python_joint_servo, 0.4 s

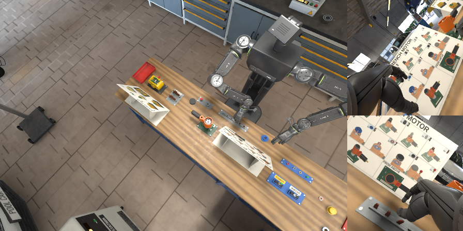R joints 74 7 -121 108 24 -76 129, 392 70 93, 0 17 -98, 100 -2 -1, 7, tips 12 25 104, 13 53 105, 5 36 62, -8 34 56, -18 33 50. L joints 47 99 -83 130 -3 -18 76, 413 347 218, 34 0 -94, -87 37 -31, 58, tips 12 -4 105, 20 -74 106, 5 -75 106, -8 -34 56, -18 -33 50. Torso joints 918. Base. Camera 996 97 1548, -20 -31 -93, -64 76 -12
right.servo_j([1.299, 0.127, -2.113, 1.883, 0.421, -1.325, 2.252])
right.gripper.move(0.007)
right.move_thumb(0.012, 0.025, 0.104)
right.move_index(0.013, 0.053, 0.105)
right.move_middle(0.005, 0.036, 0.062)
right.move_ring(-0.008, 0.034, 0.056)
right.move_little(-0.018, 0.033, 0.050)
left.servo_j([0.827, 1.729, -1.453, 2.272, -0.059, -0.321, 1.326])
left.gripper.move(0.058)
left.move_thumb(0.012, -0.004, 0.105)
left.move_index(0.020, -0.074, 0.106)
left.move_middle(0.005, -0.075, 0.106)
left.move_ring(-0.008, -0.034, 0.056)
left.move_little(-0.018, -0.033, 0.050)
torso.move(0.918)
base.move(0.000, 0.000, 0.000)

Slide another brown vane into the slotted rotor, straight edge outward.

right.servo_j([1.200, 0.061, -2.165, 1.754, 0.343, -1.280, 2.278])
right.move_index(0.013, 0.052, 0.105)
right.move_middle(0.005, 0.037, 0.062)
left.servo_j([0.826, 1.729, -1.451, 2.273, -0.056, -0.322, 1.324])
left.move_ring(-0.008, -0.034, 0.055)
